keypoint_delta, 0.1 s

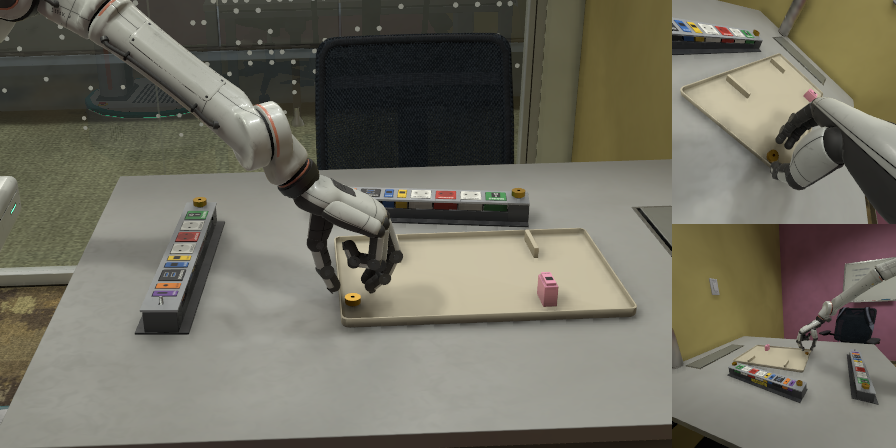R 11 688 1310, 0 100 1, 98 0 19, 36, tips 21 38 176, 33 95 178, 9 96 178, -14 57 94, -31 55 85. Base. Camera 741, -1 41 91, 100 2 0

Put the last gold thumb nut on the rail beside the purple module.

R500500500495500500504499501t500500501i500501500r500500500l500501499 B500500500
